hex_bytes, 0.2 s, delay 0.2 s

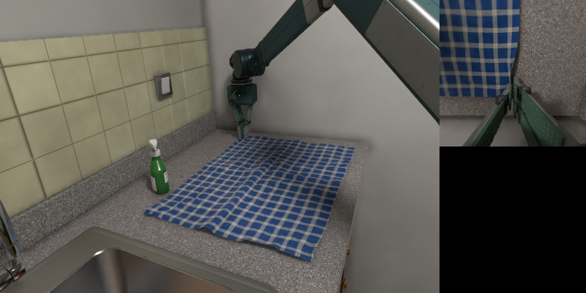R 73 427 1230, 0 100 0, -87 0 49, 2. Camera 454, -3 36 93, 100 8 0

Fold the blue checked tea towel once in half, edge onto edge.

7FE798734800800800FFF
